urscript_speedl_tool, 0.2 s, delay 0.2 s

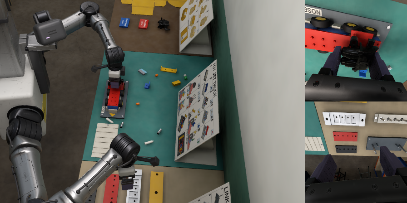R -39 1119 577, 0 100 0, 17 0 -99, 94. L -120 1293 1178, 0 100 0, 4 0 100, 60. Base. Camera 2194, 4 78 63, 100 -5 0

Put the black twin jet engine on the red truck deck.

speedl(in_tool([0.000, 0.000, 0.000, 0.00, 0.00, 0.00]), a=5) # right
rq_move(0) # right
speedl(in_tool([0.001, 0.000, 0.024, 0.00, 0.00, 0.00]), a=5) # left
rq_move(119) # left
set_base([0.000, 0.000, 0.00])
